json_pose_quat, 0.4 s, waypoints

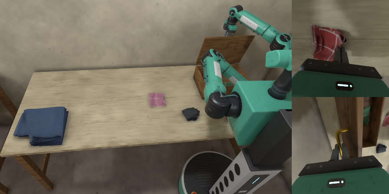R 772 -42 369, 0 0 -100, -100 -5 0, 10. L 304 -104 34, 1 6 -100, -14 -99 -6, 3. Base. Camera -552 677 1169, 67 -6 -74, -6 -100 3
{"right": {"position": [0.772, -0.042, 0.369], "rotation": [0.000, 0.726, -0.688, -0.003], "gripper": 0.010}, "left": {"position": [0.304, -0.104, 0.034], "rotation": [0.032, -0.997, 0.070, -0.002], "gripper": 0.003}, "base": [0.000, 0.000, 0.000]}

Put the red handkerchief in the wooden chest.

{"right": {"position": [0.771, -0.042, 0.371], "rotation": [0.001, 0.727, -0.687, -0.002], "gripper": 0.007}, "left": {"position": [0.322, -0.026, 0.166], "rotation": [-0.003, -0.999, 0.032, 0.002], "gripper": 0.006}}
